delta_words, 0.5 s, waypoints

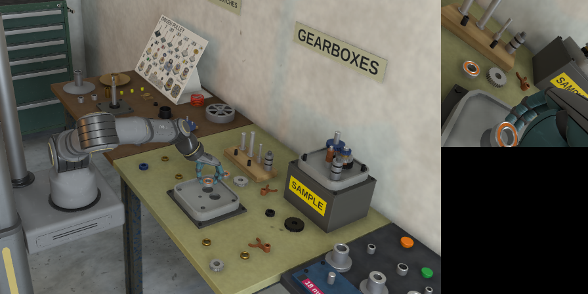R 18 883 1284, 0 100 -1, 98 0 21, 29, tips 13 17 105, 20 59 105, 5 59 105. Base. Camera 947, 3 51 86, 100 -6 0

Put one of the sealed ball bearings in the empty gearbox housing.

R down 15 tipnear 1 tipleft 1 close 15t501507499i499496499m500497499 B500500500
